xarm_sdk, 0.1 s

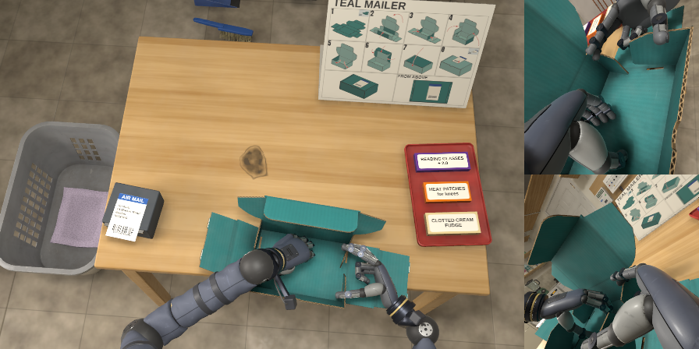R 409 -158 818, 14 99 -10, 99 -13 10, 96, tips 25 -11 124, 24 105 125, 7 104 125, -10 41 66, -22 39 59. L 436 -43 757, 3 1 -100, -61 79 -1, 51, tips 14 -13 124, 21 -77 125, 4 -81 125, -12 -82 121, -28 -84 109. Base. Camera 95 11 2124, 39 3 -92, 5 -100 -1
right.set_servo_cartesian([409.3, -158.4, 818.1, 133.8, -81.8, 128.7])
right.set_gripper_position(850)
right.move_thumb(24.6, -10.6, 123.5)
right.move_index(24.0, 104.8, 124.6)
right.move_middle(7.2, 104.4, 125.3)
right.move_ring(-9.8, 40.6, 66.1)
right.move_little(-21.6, 38.7, 59.4)
left.set_servo_cartesian([436.4, -43.3, 757.0, -179.4, 2.0, -142.0])
left.set_gripper_position(453)
left.move_thumb(13.8, -12.7, 123.7)
left.move_index(20.6, -77.2, 124.8)
left.move_middle(3.7, -80.6, 124.8)
left.move_ring(-12.4, -82.3, 121.5)
left.move_little(-27.6, -84.3, 109.4)
base.move(0.0, 0.0, 0.0)

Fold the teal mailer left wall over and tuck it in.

right.set_servo_cartesian([411.8, -158.0, 811.6, 135.5, -81.8, 127.0])
right.move_thumb(11.3, -10.6, 123.1)
right.move_index(23.9, 105.0, 124.5)
right.move_middle(4.3, 105.2, 125.3)
right.move_little(-21.2, 39.3, 59.1)
left.set_servo_cartesian([437.5, -42.3, 746.1, -179.0, 1.9, -142.0])
left.set_gripper_position(462)
left.move_thumb(14.8, -14.4, 124.3)
left.move_index(20.6, -81.2, 125.8)
left.move_middle(3.7, -81.0, 124.8)
left.move_ring(-12.5, -82.1, 121.5)
